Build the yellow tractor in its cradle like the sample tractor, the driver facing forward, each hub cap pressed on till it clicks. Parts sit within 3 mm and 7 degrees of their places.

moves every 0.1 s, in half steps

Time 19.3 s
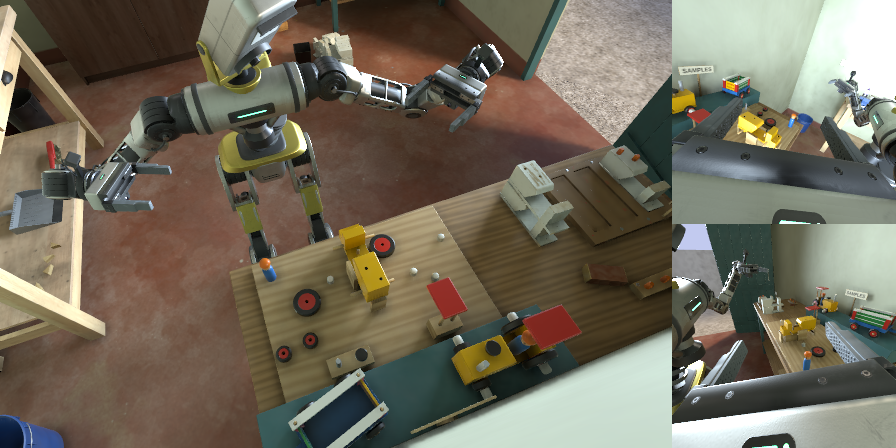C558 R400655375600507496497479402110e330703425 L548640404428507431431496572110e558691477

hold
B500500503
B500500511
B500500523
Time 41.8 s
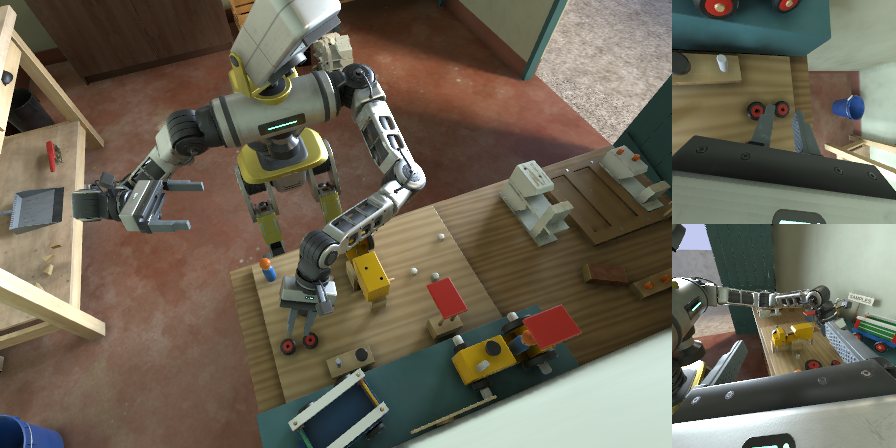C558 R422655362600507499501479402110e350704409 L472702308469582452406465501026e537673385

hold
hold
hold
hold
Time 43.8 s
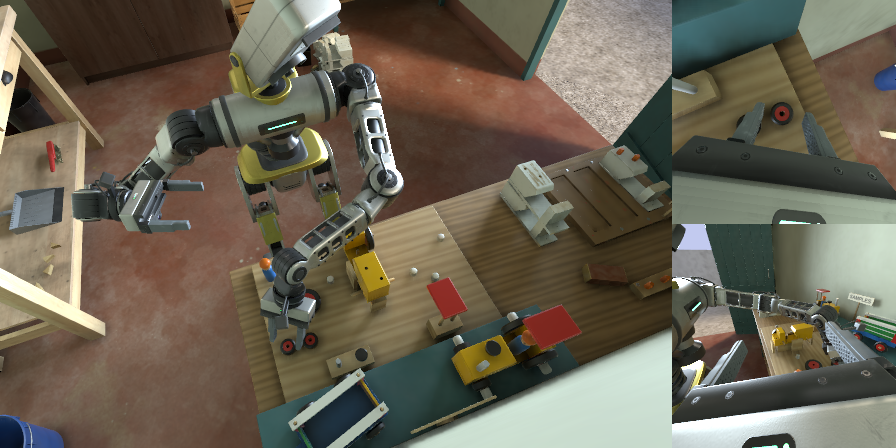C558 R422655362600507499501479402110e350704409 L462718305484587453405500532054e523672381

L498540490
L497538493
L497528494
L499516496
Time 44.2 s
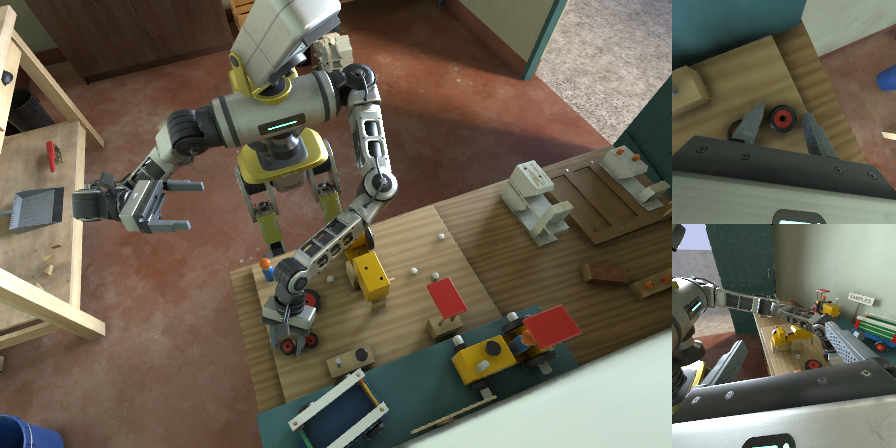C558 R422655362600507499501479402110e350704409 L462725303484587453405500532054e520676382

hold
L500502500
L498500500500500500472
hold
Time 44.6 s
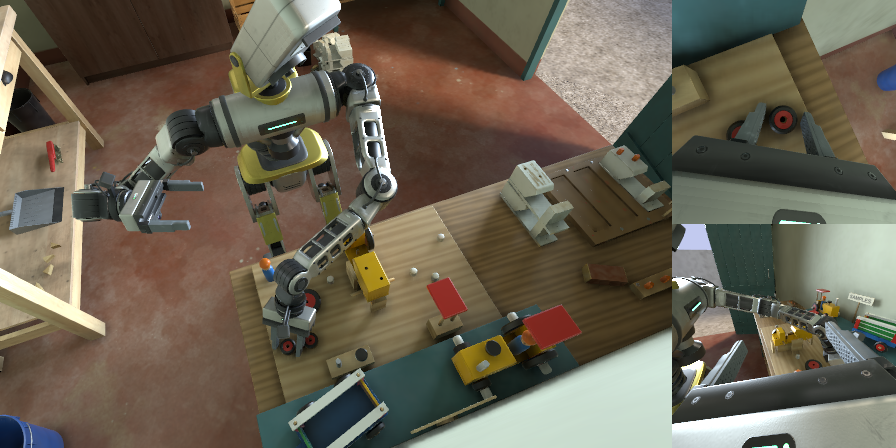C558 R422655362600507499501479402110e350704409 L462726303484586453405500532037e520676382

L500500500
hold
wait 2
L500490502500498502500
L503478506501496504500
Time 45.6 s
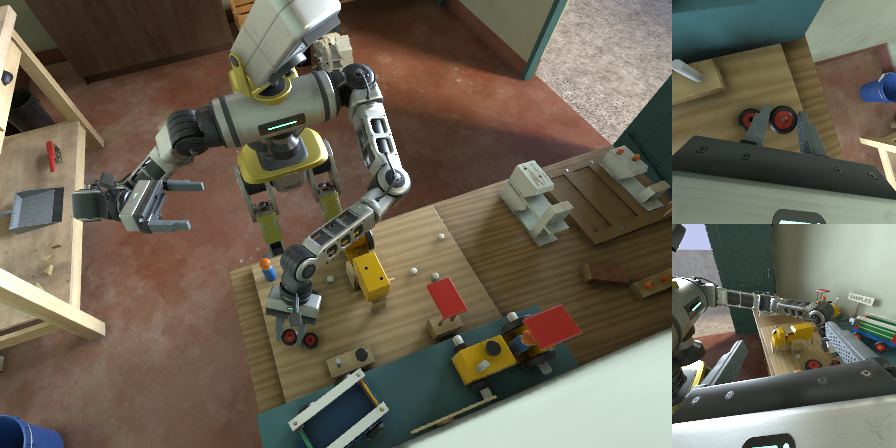C558 R422655362600507499501479402110e350704409 L465713306478585453403486519037e529673383

L553428531511464539500
L561436533514464540500
L570444536514464542500
L576452538516464544500
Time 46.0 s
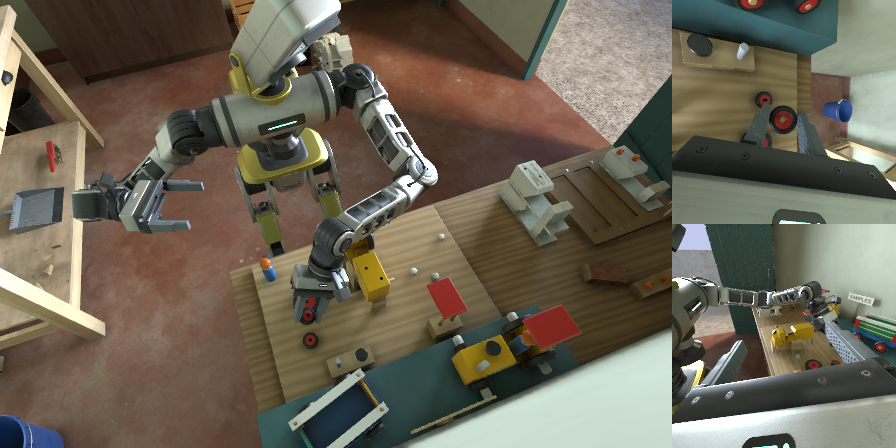C558 R422655362600507499501479402110e350704409 L479698313466581452411456490037e546674389

L581460540518464543500
L581468540520464541500
L583474541522466541500
L585480543524468542500
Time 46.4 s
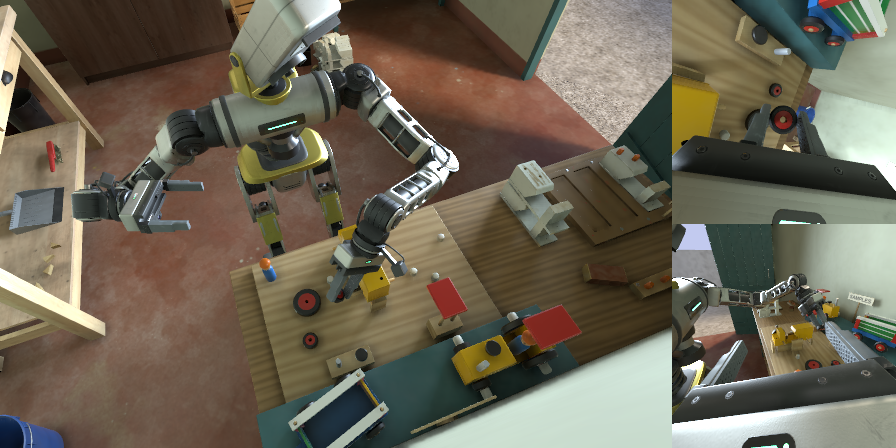C558 R422655362600507499501479402110e350704409 L497690322454575453435435461037e561679402

L587488543526470542500
L587494543526470542500
L587502543528470541500
L585514541530472541500
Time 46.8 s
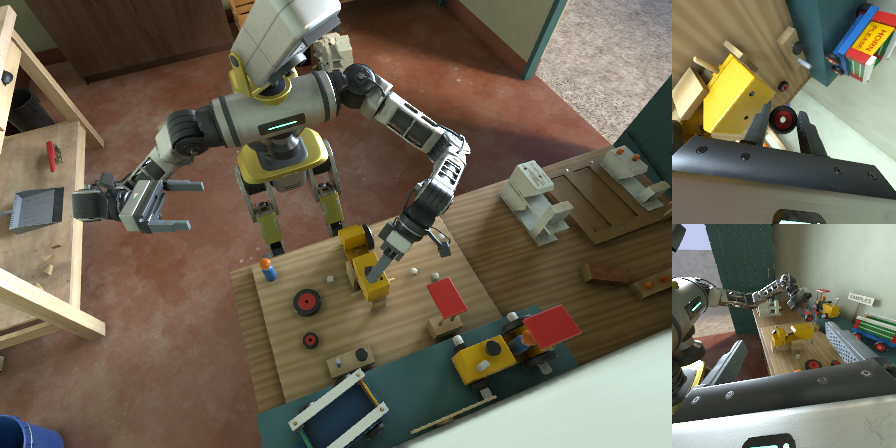C558 R422655362600507499501479402110e350704409 L516689332441567455470430435037e572683418

L580528538532472539500
L574540537532474539500
L561556531532476541500
L548570526534476538500
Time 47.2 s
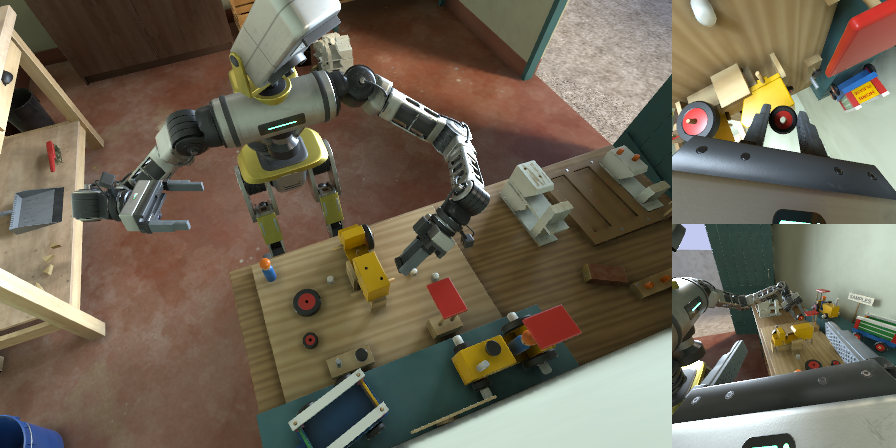C558 R422655362600507499501479402110e350704409 L532697340431558457505445417037e577687432

L528578517535478536500
L510578508533482533500
L494566501525486526500
L486548499520490519500
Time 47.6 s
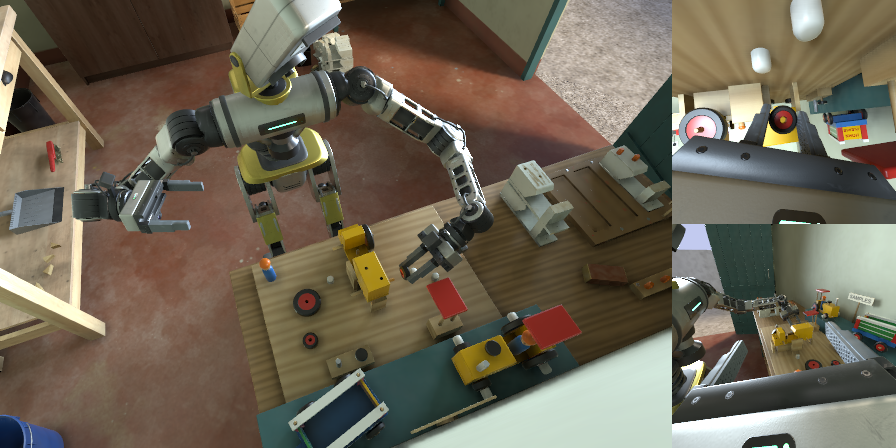C558 R422655362600507499501479402110e350704409 L535713342423550460529470409037e575693436

L483526497510494510500
L487510494
L493502497500500500500
hold
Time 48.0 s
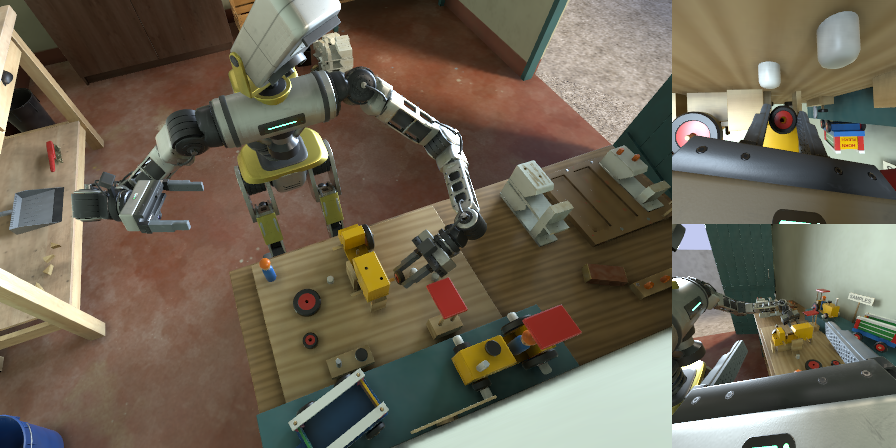C558 R422655362600507499501479402110e350704409 L533717342422548460532476408037e574695436

hold
L498498500
L496498499502500498500
L493498497
L491498496500502500500
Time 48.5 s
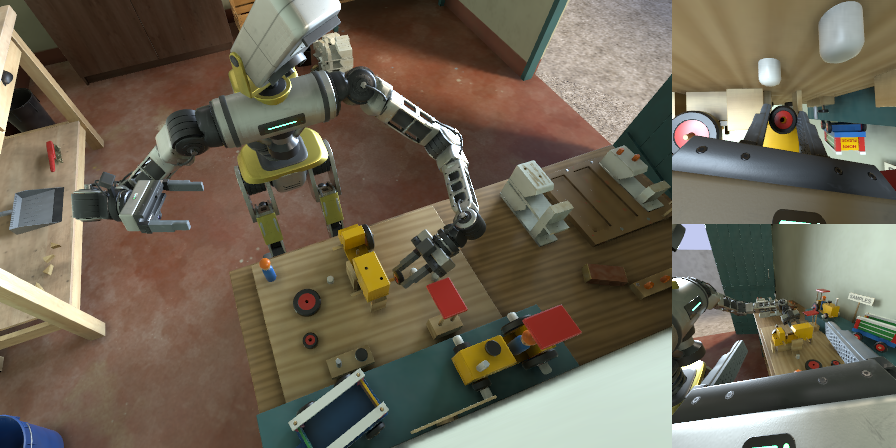C558 R422655362600507499501479402110e350704409 L532717341423549460532476408037e574695435

L489500496
L489500496
L489500498
L489500498
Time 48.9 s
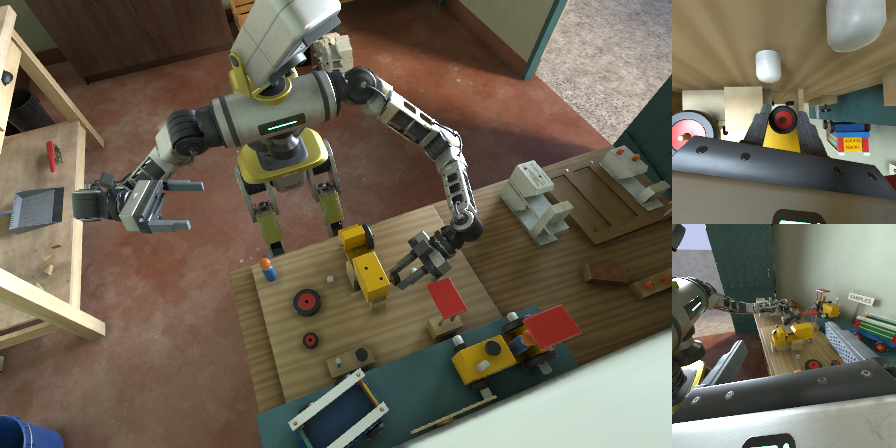C558 R422655362600507499501479402110e350704409 L529716341422549461531476408037e573695434

L491500496
L491500496
L491500496
L489500498
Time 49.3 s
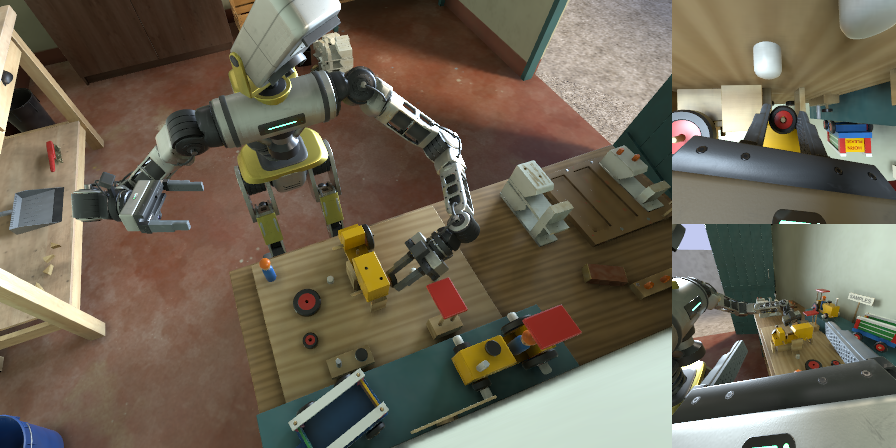C558 R422655362600507499501479402110e350704409 L527716340422549461531476408037e573695433

L491500498
hold
hold
hold
L500500500500500500510
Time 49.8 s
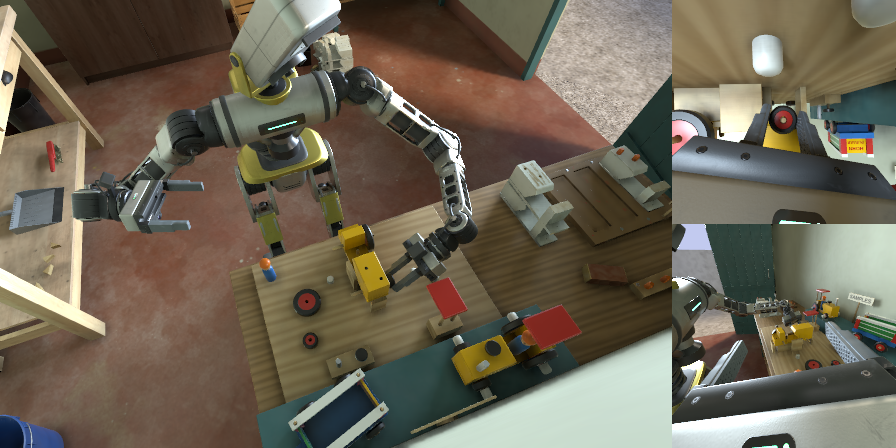C558 R422655362600507499501479402110e350704409 L526717339422549461531476408037e572696433

L500500500500500500507
hold
hold
L505500503
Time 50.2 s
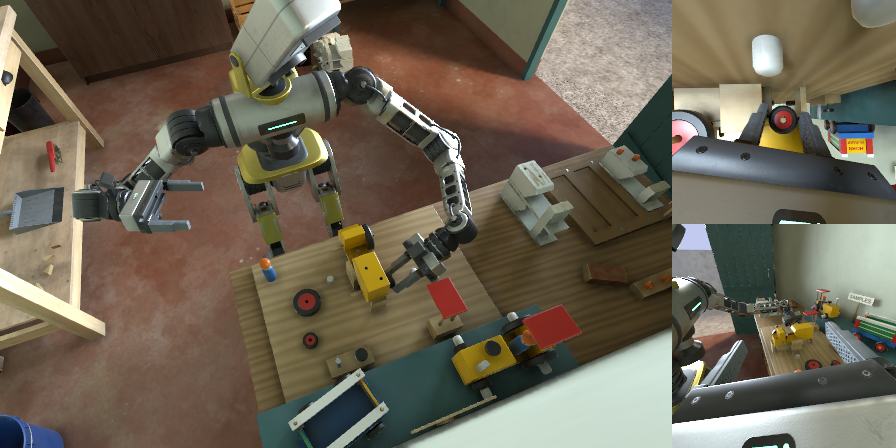C558 R422655362600507499501479402110e350704409 L526717339422549461531476408044e572696433

L513498506
L524496508495502495500e504500509
L530494511487504486500
L533494512479508473500
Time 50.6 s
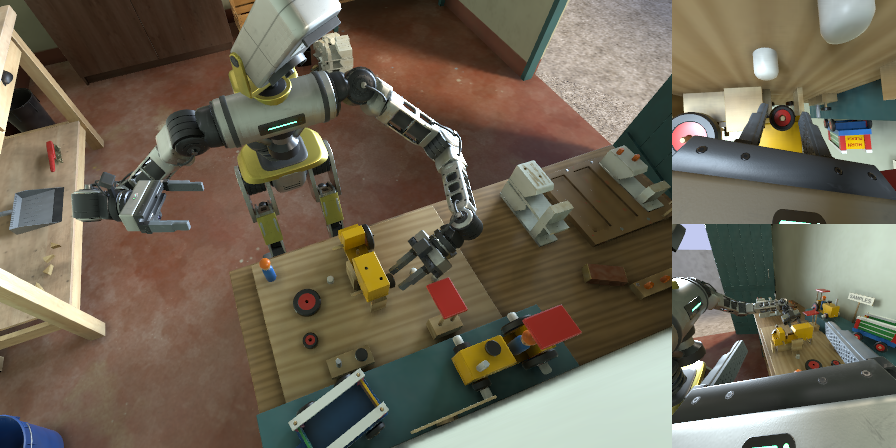C558 R422655362600507499501479402110e350704409 L531716341424551460529471409044e574695435

L531492513468514459500
L527492513460520449497
L519494513458524441500
L514496512460526438496
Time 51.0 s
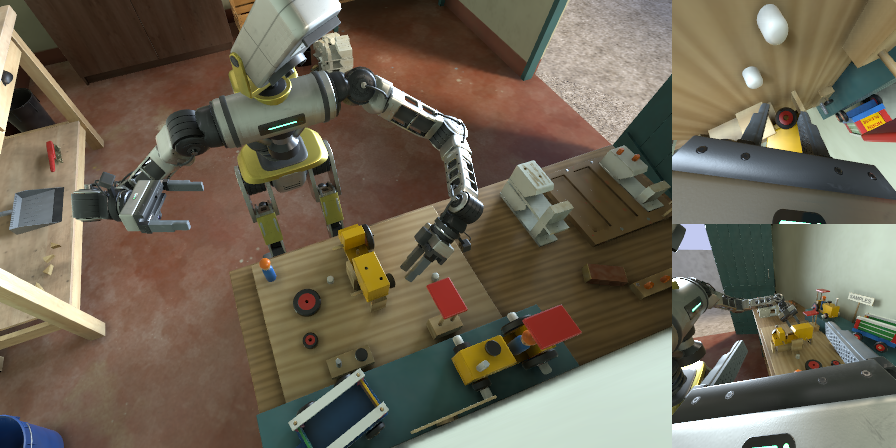C558 R422655362600507499501479402110e350704409 L537714344439564453499441420041e578690441

L512494512461530436500
L513494514465532433500
L513494514471534432500
L513494514477536433496
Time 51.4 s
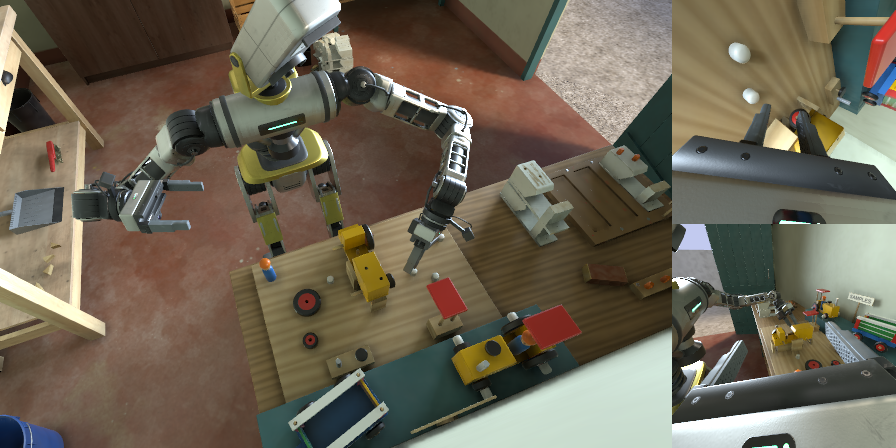C558 R422655362600507499501479402110e350704409 L539713347463576446449435444037e581685444

L513494516481538432500
L511496516485538432500
L511498516489538431500
L513502514494536436500
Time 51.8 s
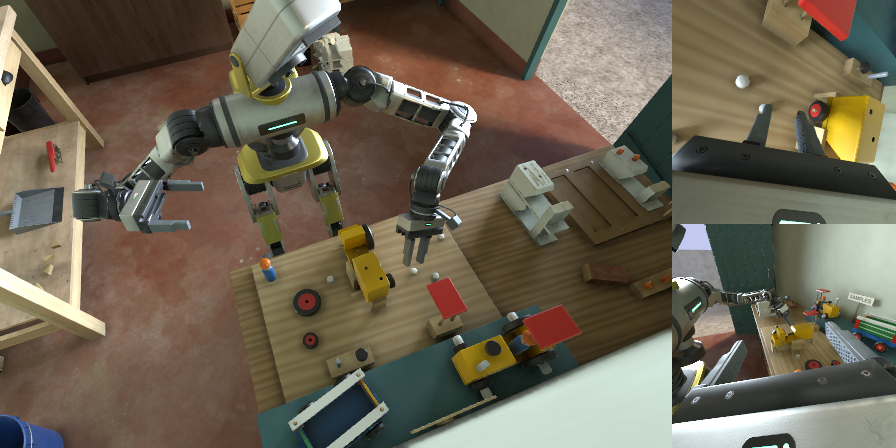C558 R422655362600507499501479402110e350704409 L542712350488582444410468472033e582682444

L510508510498532445500
L507512505498524460500
L504512499499514476500
L502508498500506490500
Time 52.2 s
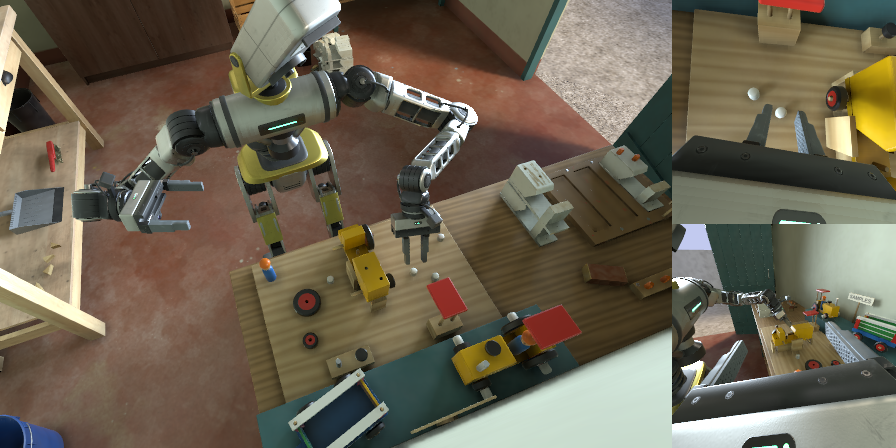C558 R422655362600507499501479402110e350704409 L544714352504582443400498490033e582681442

L500504500501502496500
L500502500
hold
hold
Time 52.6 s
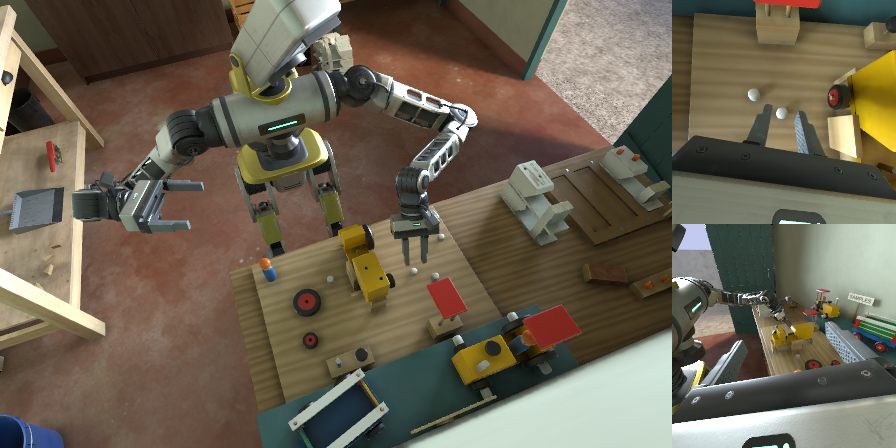C558 R422655362600507499501479402110e350704409 L544715352505582443400501491033e582682441

L500510498
L501522496
L500534492
L500540488498500502500
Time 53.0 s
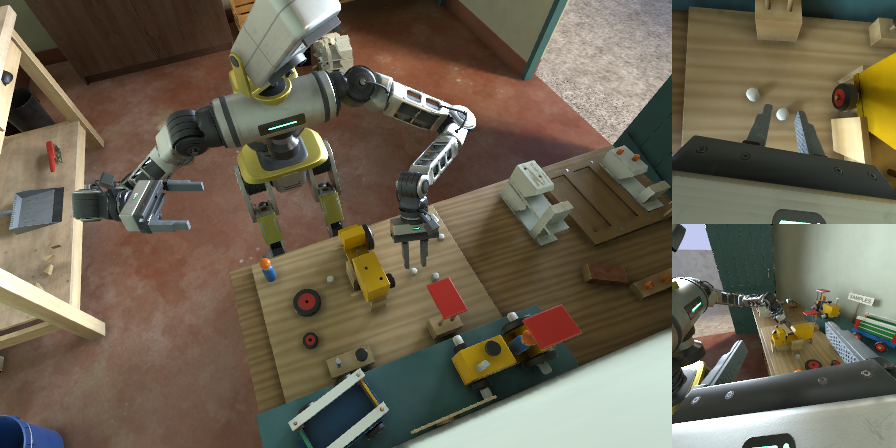C558 R422655362600507499501479402110e350704409 L544719350505582443400500491033e581683441

L500538490
L500526492
L499514496
L502506498
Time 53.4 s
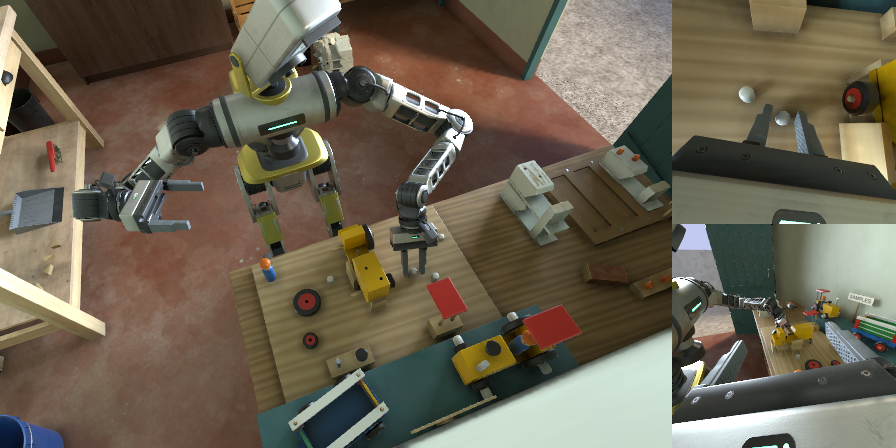C558 R422655362600507499501479402110e350704409 L544725349504582443400499491033e580686441

hold
L500502500
L498500500500500500476
hold
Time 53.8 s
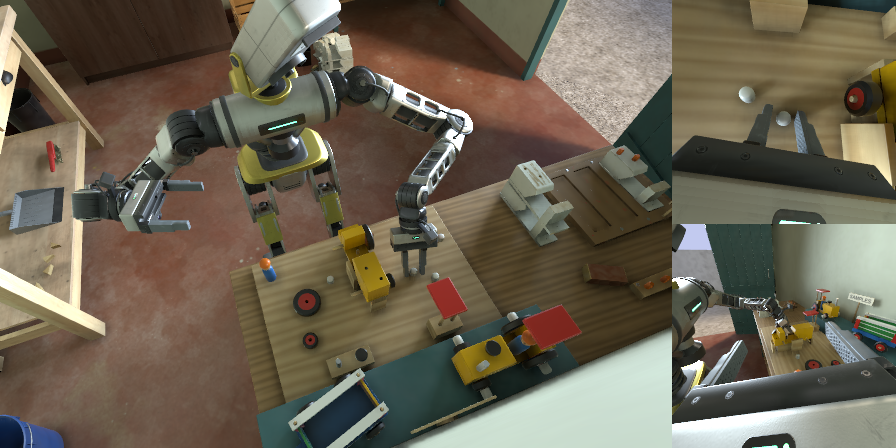C558 R422655362600507499501479402110e350704409 L544726349505582443400499491019e580686441

hold
hold
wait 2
L500492502500498502500
L497482507501496504500
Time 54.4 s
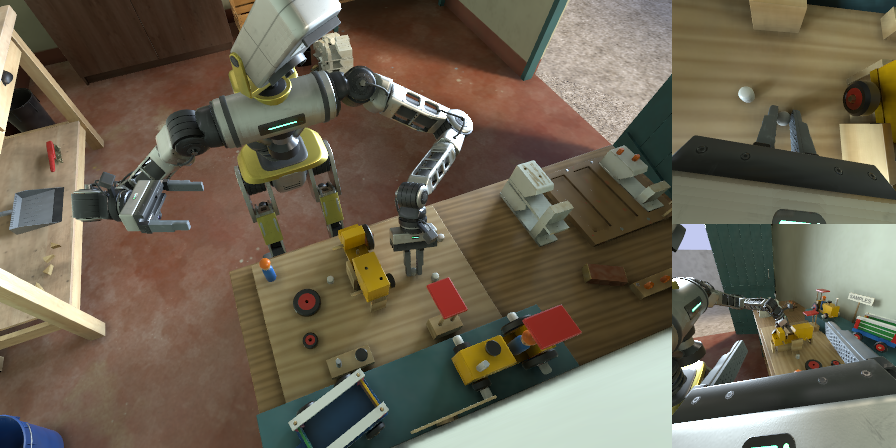C558 R422655362600507499501479402110e350704409 L544725349504582443400499491018e580686441

L492476514505486515500
L487474517509476529500
L477480521514466542500
L472486524518456554500
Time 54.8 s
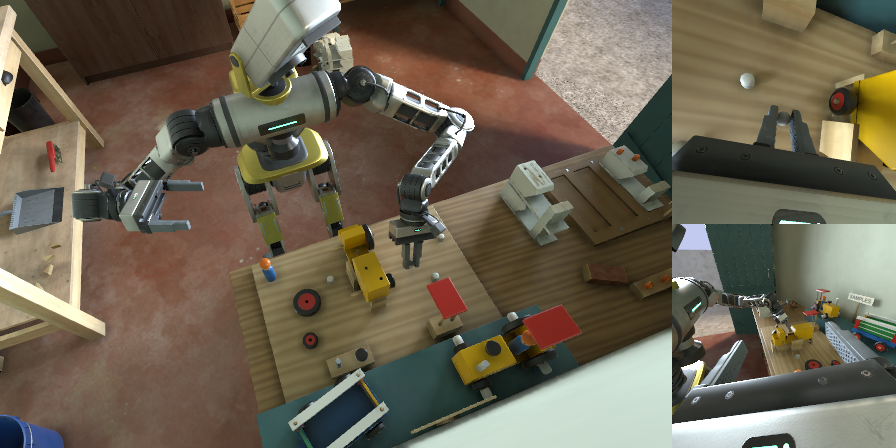C558 R422655362600507499501479402110e350704409 L541720352497586448406480473018e580685441

L468492526522450561500
L468496526526450562500
L471496528530450562500
L473494528532450561500
